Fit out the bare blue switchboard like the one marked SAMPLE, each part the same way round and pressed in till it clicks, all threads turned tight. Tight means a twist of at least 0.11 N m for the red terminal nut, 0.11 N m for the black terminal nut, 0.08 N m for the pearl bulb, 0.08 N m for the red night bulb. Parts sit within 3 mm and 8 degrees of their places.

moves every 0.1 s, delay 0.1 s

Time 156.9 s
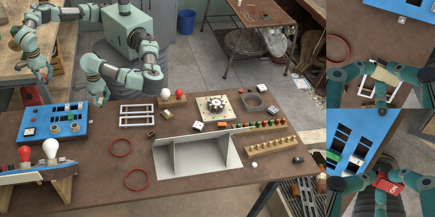C547 R350721501501600501484499599020t500485646i518511646m484509646e344666571 L424727473500600500420500560022t500519646i515491646m482490646e490676453

R508545462
R504553479499501500500
R501558491
R500558498499501500500
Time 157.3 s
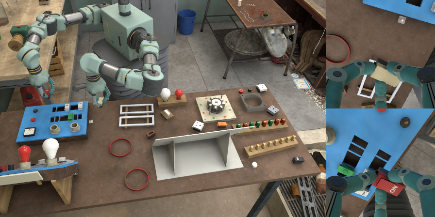C547 R352736491501600501485499599020t500485646i518511646m484509646e350676562 L424727473500600500420500560022t500519646i515491646m482490646e490675453

R501555501
R501544502
R501531502
R500517502
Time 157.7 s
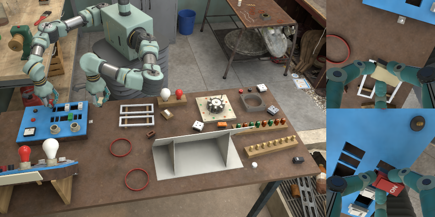C547 R352751491501600501485499599020t500485646i518511646m484509646e350686561 L424727473500600500420500560022t500519646i515491646m482490646e490676453

hold
R500502502
Lt499491496i497503499
hold
